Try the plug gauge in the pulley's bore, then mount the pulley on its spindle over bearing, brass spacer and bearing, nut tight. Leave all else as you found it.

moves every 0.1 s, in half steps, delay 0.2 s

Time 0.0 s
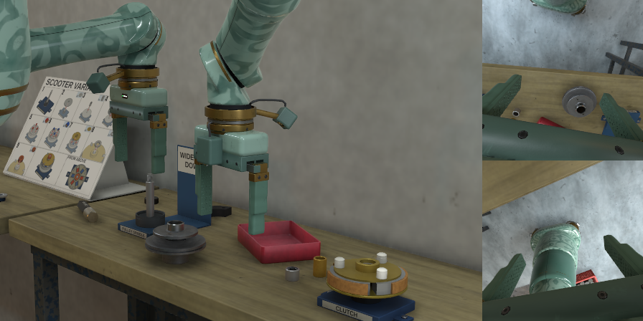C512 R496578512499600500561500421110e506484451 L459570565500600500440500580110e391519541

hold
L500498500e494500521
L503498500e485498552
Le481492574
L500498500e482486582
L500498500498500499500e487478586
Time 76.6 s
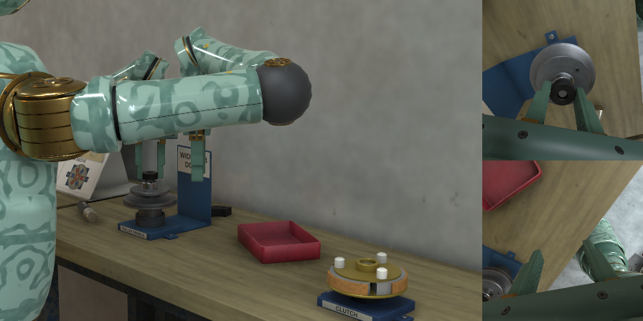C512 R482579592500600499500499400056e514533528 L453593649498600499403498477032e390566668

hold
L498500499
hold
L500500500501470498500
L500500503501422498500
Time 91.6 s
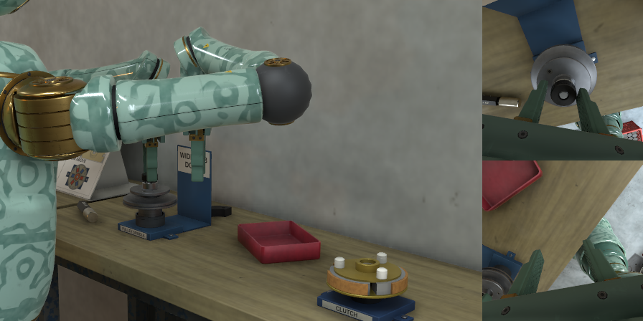C512 R482579592500600499500499400056e514533528 L454594650499600500536500407041e387551673

L498498499500382500500
L498500499500382500500
L498500499500382500500
L498498499500382500500
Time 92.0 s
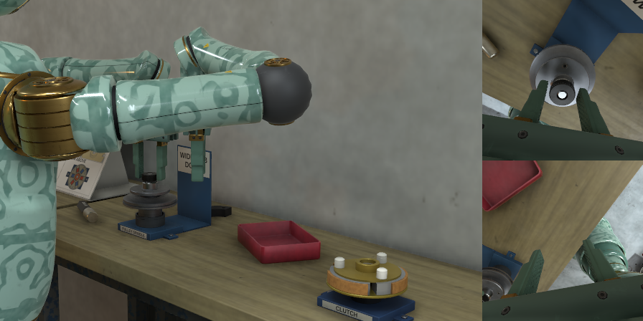C512 R482579592500600499500499400056e514533528 L454594650499600500595501470041e386542674

L500498497500382500500
L500498497500382500500
L498498499500382500500
L498498499500382500500
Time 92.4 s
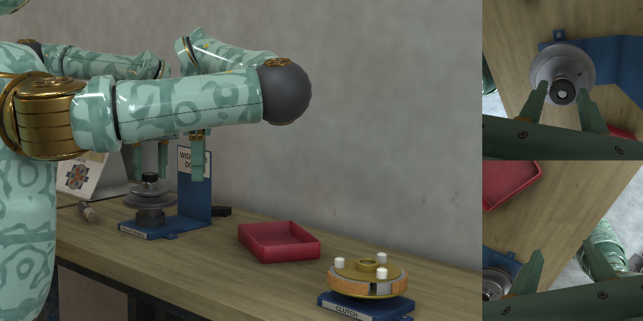C512 R482579592500600499500499400056e514533528 L454594650499600500577501564041e386532673

L498500499501382498500
L500500500501392498500
L498498499498406499500
L498498499498426499500
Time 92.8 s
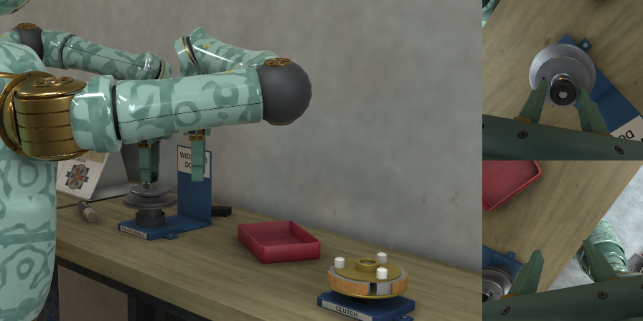C512 R482579592500600499500499400056e514533528 L454594650499600500511500599041e387526672

L498498499500448500460
L500498497500472500500
L500500497500490500500
hold
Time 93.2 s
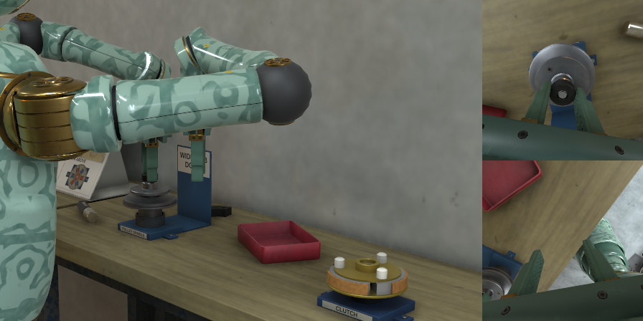C512 R482579592500600499500499400056e514533528 L454594650500600500462500593032e387520670

hold
L500500497500532500500
L501500498500580500500
L501500498500610500500
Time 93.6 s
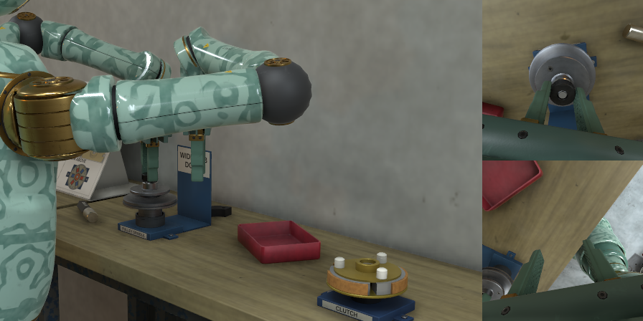C512 R482579592500600499500499400056e514533528 L454594650500600500468500595032e387521670

L501498498500618500500
L501498498500620500500
L501498498500620500500
L501498498500620500500
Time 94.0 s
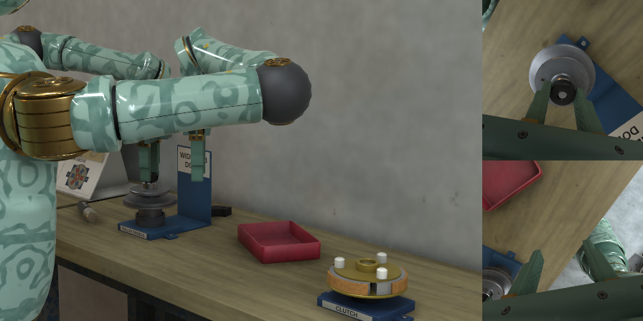C512 R482579592500600499500499400056e514533528 L453594650499600500549500587032e386529673

L501498498500620500500
L501498498500622500500
L500498500500622500500
L500498500500620500500
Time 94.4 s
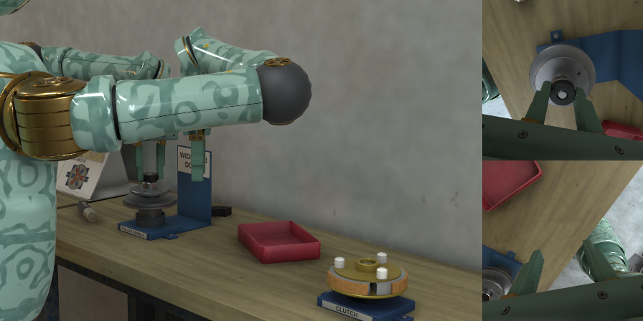C512 R482579592500600499500499400056e514533528 L453594650499600500599501516032e386538674

L500498500500620500500
L500498500500620500500
L500498500500618500500
L500498500502618501500
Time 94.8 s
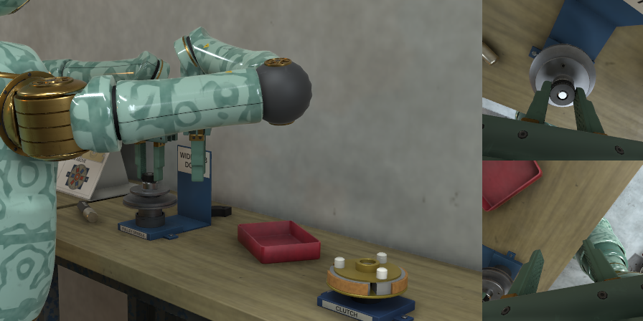C512 R482579592500600499500499400056e514533528 L454594649499600500574500433032e386546674

L500498503502618501500
L500498503502618501500
L500498503501618498500e506542489
L500498503501618498500
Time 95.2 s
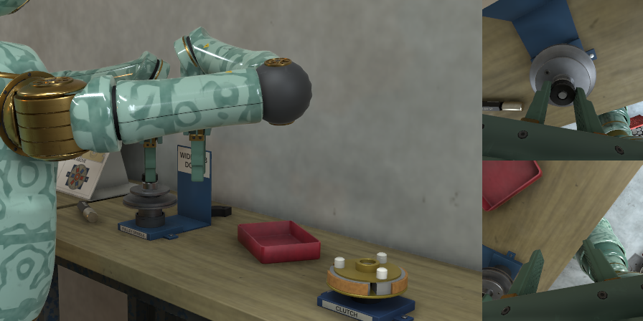C512 R482579592500600499500499400056e514533528 L454594649499600499506499400032e387551673

L500498503501618498500
L499498504501618498500e509540485
L501498506501618498500
L501498506501588498500
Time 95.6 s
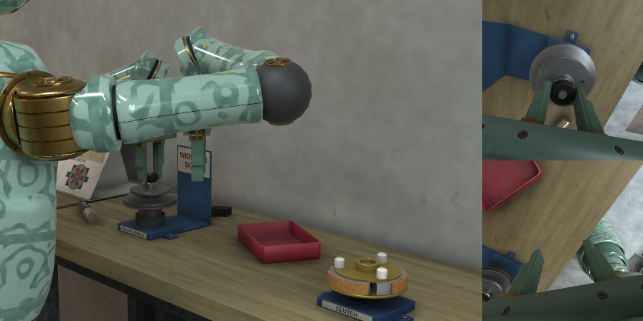C512 R482579592500600499500499400056e514533528 L453594649499600499426499433032e388560671

L501498506501540498500
hold
hold
L500500500500500500500
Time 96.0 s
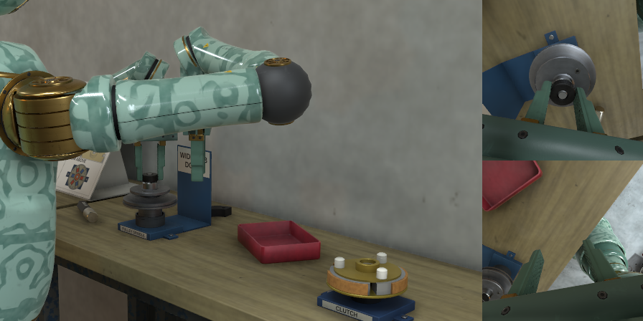C512 R482579592500600499500499400056e514533528 L453594649499600499402499478032e389565668

hold
hold
hold
L500500500500500500500
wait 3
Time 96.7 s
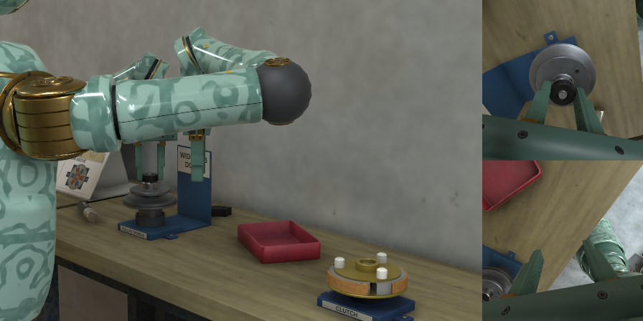C512 R482579592500600499500499400056e514533528 L453594649499600499402498479032e390565668

L500500500500500500510
hold
L500500500500498500500
hold
L498498499500498500500
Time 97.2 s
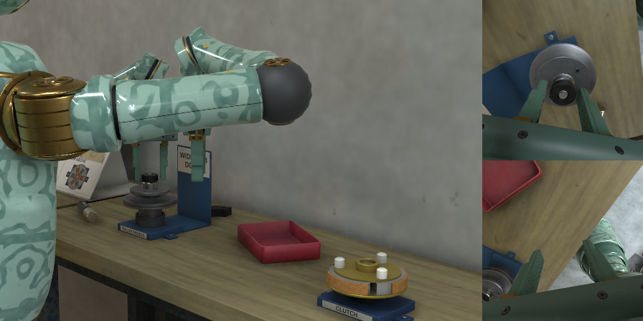C512 R482579592500600499500499400056e514533528 L454595649499600499402498479042e390565668

L500498500501468498500
L500496503501428498500
L499496504501402498500
L499498502500390500500e493468512
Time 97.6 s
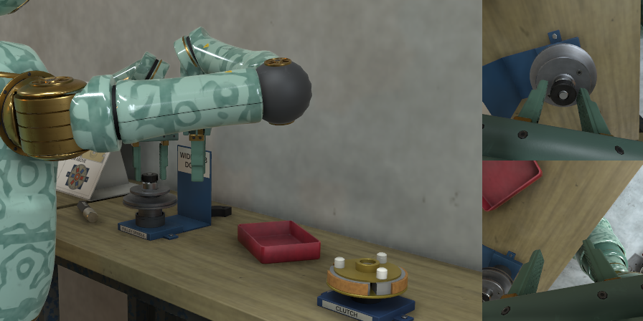C512 R482579592500600499500499400056e514533528 L454595649499600499407499462042e389565668

L498500499500384500500
L500500497500382500500
L500498497498382499500
L498498499498382499500
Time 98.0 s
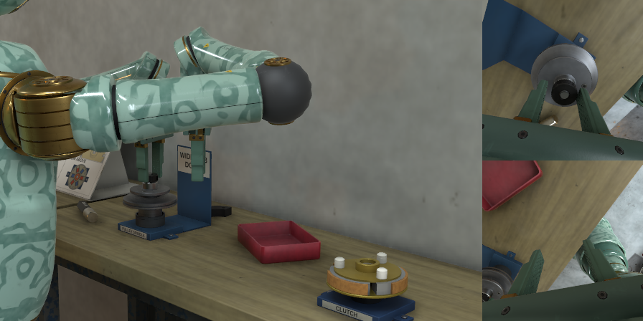C512 R482579592500600499500499400056e514533528 L454594650499600500476500403042e388555672

L498498499498382499500e495468506
L498498499500382500500
L498498499500382500500
L498498499500380500500
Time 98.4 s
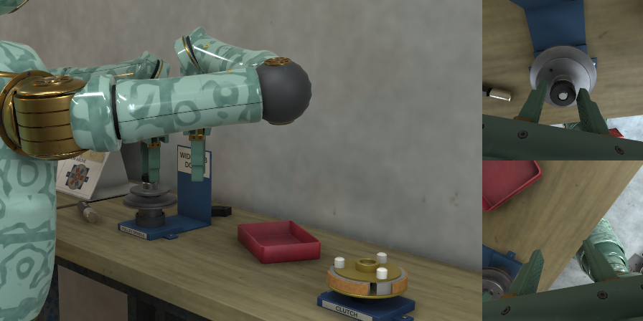C512 R482579592500600499500499400056e514533528 L454594650499600500560500420042e386547673

L498498499500382500500
L498498499500382500500
L500498497500382500500
L500500497500382500500
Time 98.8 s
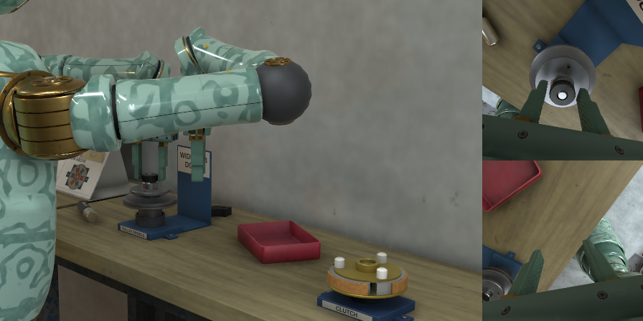C512 R482579592500600499500499400056e514533528 L454594650499600500599501486042e386541674

L498500499500382500500
L498498499500382500500
L498498499501388498500
L500498497501396498500
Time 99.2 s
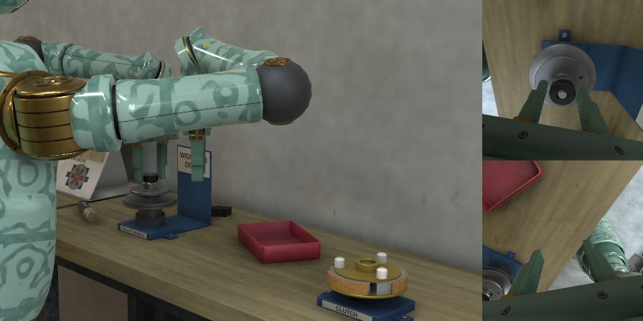C512 R482579592500600499500499400056e514533528 L454594650499600500573501568042e386532673

L500500497500406500500
L498500499498414499500
L499498502500432500500
L498498499500452500460
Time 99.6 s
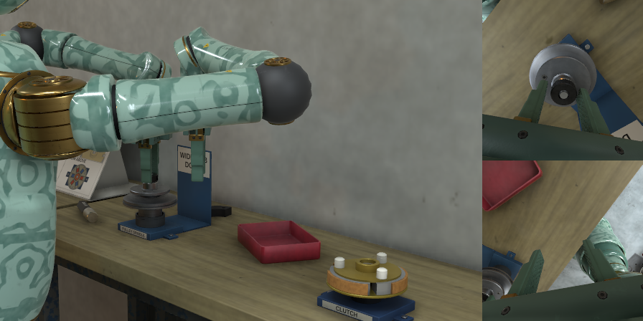C512 R482579592500600499500499400056e514533528 L454594650500600500498500600042e387524671

L500498497500472500460
L498500499500490500461
hold
hold
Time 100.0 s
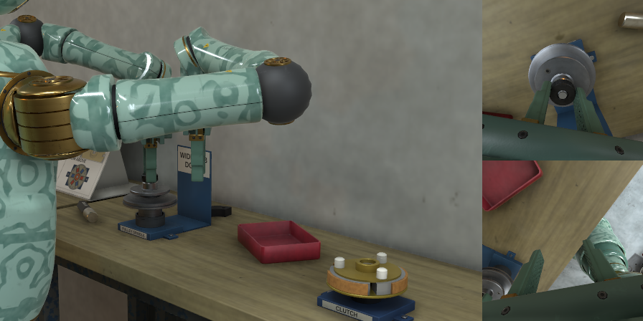C512 R482579592500600499500499400056e514533528 L454594650499600500474499597032e387522670

L500498497500522500500
L500498497500552500500
L500498497500582500500
L501498498499606502500
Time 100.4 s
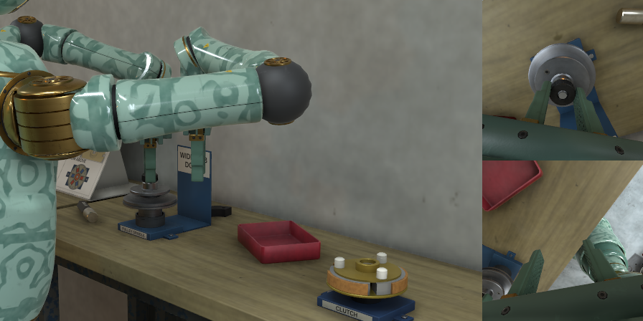C512 R482579592500600499500499400056e514533528 L454594650499600500486499599032e387522670

L501498498499618502500
L501498498498620499500
L500498500498620499500
L500498500500620500500
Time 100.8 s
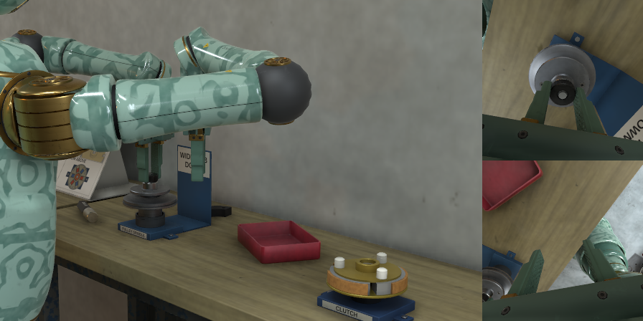C512 R482579592500600499500499400056e514533528 L454594650499600500568500573032e386531673

L500498500500618500500
L500498500500618500500
L500498500500618500500
L500498500500620500500
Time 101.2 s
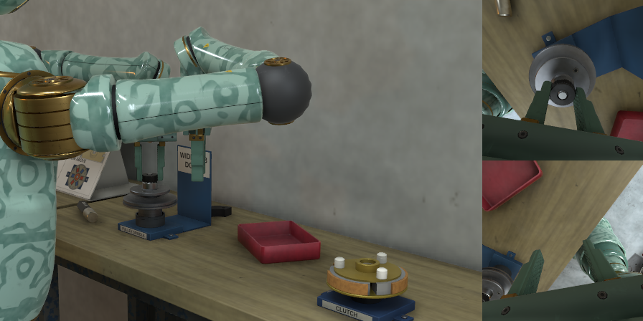C512 R482579592500600499500499400056e514533528 L453595650499600500600501504032e386538674

L500498500500618500500
L502498501502618501500
L502498501502618501500
L500496503502618501500
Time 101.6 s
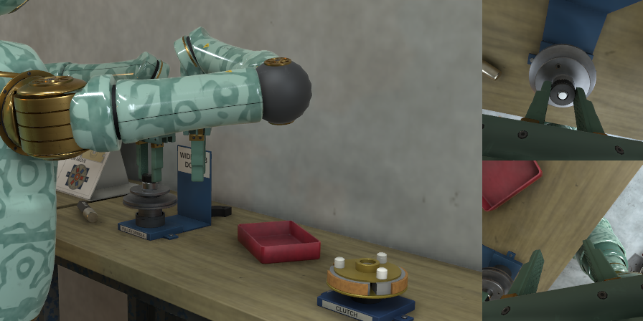C512 R482579592500600499500499400056e514533528 L453595649500600500566500425032e386546674

L500496503500604500500
L500496503501586498500
L500496503501580498500e506530492
L500496503501584498500
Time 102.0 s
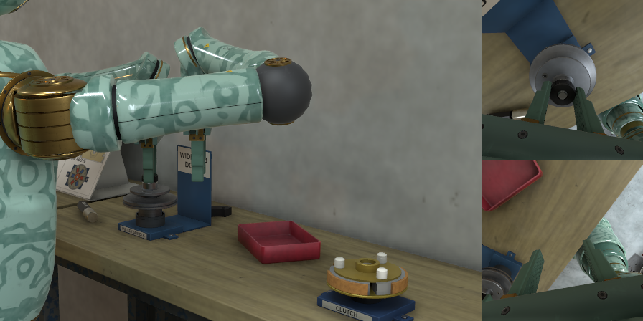C512 R482579592500600499500499400056e514533528 L453595649499600499491499400032e387553673

L500498503501576498500
L500498503503564500500
L500498503503550500500
L502496504501538498500
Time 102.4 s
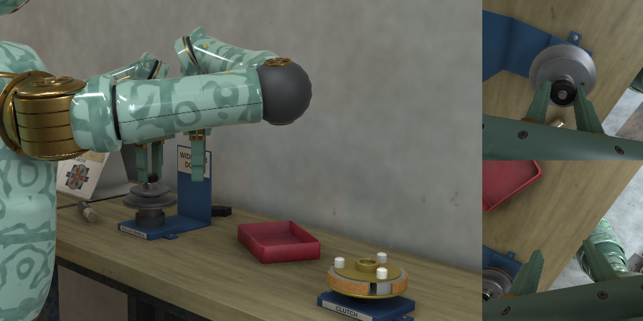C512 R482579592500600499500499400056e514533528 L453595649499600499438499422032e388559671

L502496504501530498500
L501496506501522498500
L501496506503514500500
hold
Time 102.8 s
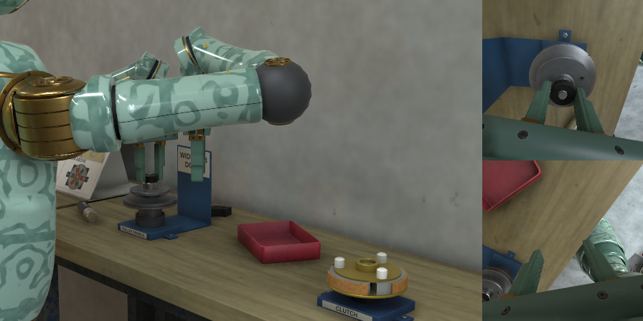C512 R482579592500600499500499400056e514533528 L453595649499600499417499444032e388562670

hold
L502496504501508498500
L502496504501518498500
L502496504503518500500
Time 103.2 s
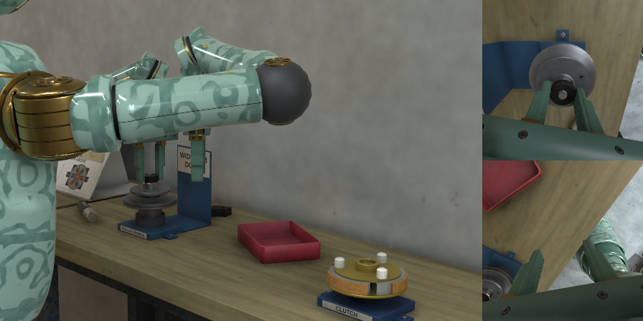C512 R482579592500600499500499400056e514533528 L453595649499600499415499448032e389562670

L502496504503514500500
L502496504501508498500
hold
hold
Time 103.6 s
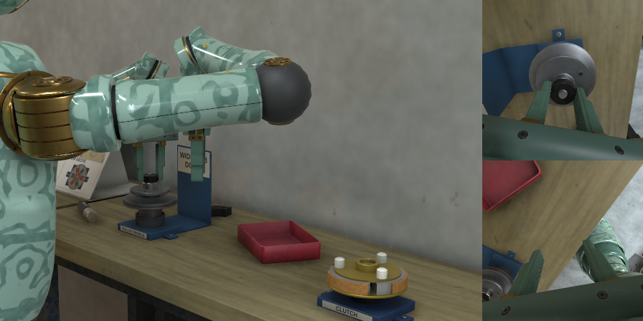C512 R482579592500600499500499400056e514533528 L453595649499600499409499458031e389563669

L502498501501508498500
L503498502501518498500
L502498501501520498500
L502498501503518500500
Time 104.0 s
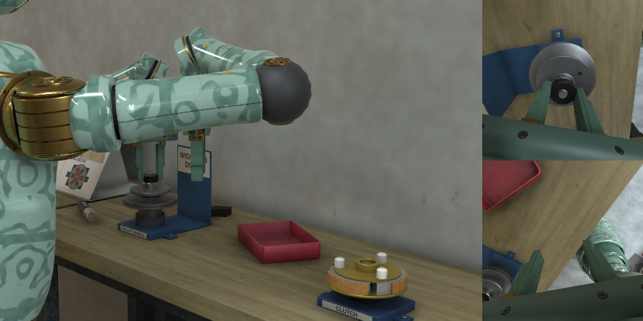C512 R481579592500600499500499400056e514533528 L453595649499600499407499463031e389564669

hold
L502498501501508498500
hold
hold
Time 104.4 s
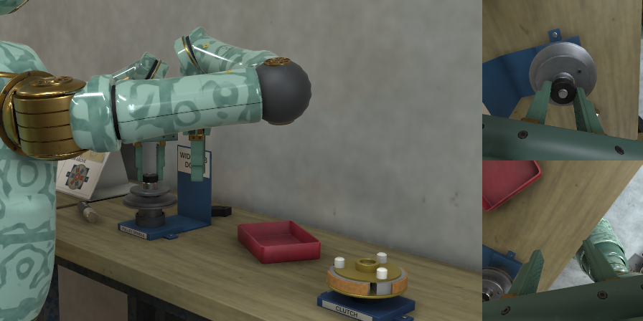C512 R481579592500600499500499400056e514533528 L453595649499600500405499468031e389564669

L500500500500500500500
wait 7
L500500500500500500523
hold
hold
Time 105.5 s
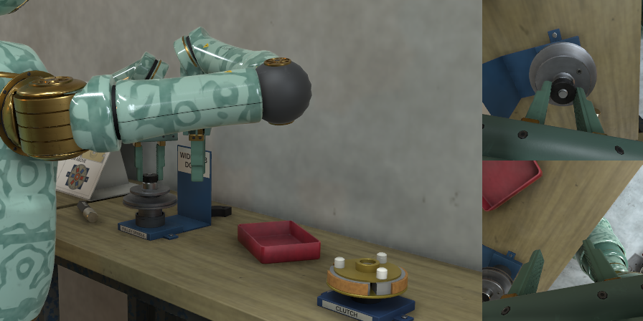C512 R482579592500600499500499400056e514533528 L453595650499600499405499469046e389564669

hold
hold
L498490499500502500500
L500478500501504498500
L500458500
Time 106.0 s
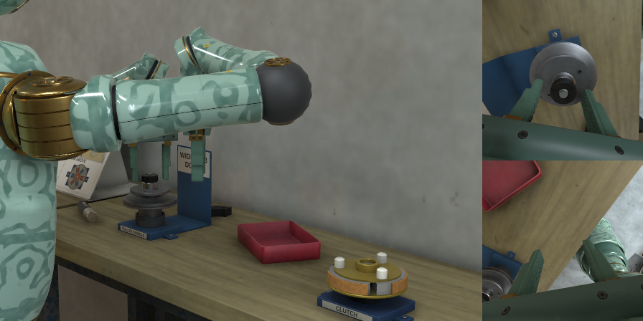C512 R482579592500600499500499400056e514533528 L453594650499600499405499469054e389563669

L500438500
L500428500
L498428499
L498442499
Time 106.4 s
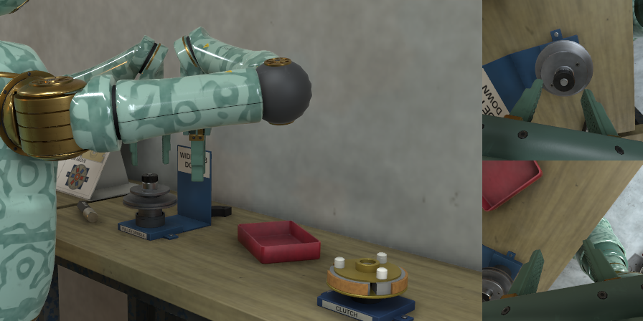C512 R482579592500600499500499400056e514533528 L454584650500600500404500471054e389557671

L498462499
L498480499
L500492500
hold
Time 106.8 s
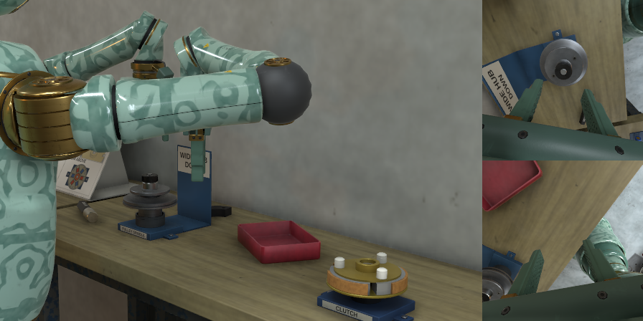C512 R482579592500600499500499400056e514533528 L454573650500600500405500470054e390545672

hold
hold
L498498499
hold
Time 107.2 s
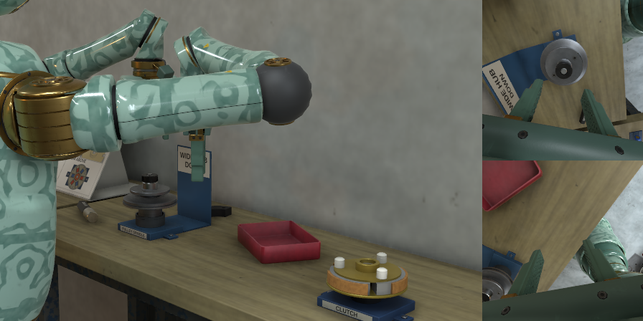C512 R482579592500600499500499400056e514533528 L454573650500600500405500470054e390544672

hold
hold
hold
hold
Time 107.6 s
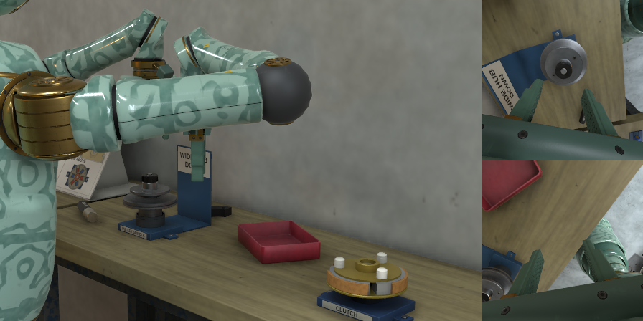C512 R482579592500600499500499400056e514533528 L454573650500600500405500470054e390544672

done
